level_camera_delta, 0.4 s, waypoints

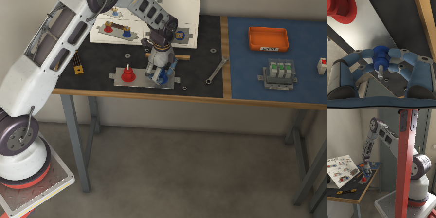R 26 1226 1122, 0 100 -1, 60 0 80, 29, tips 19 -22 130, 18 22 131, -18 22 131, -18 -22 130. Base. Camera 2095, 2 78 62, 100 -3 0

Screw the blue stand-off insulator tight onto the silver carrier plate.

R500500500500400500501t500500500i500500500m500500500r500501500 B500500500
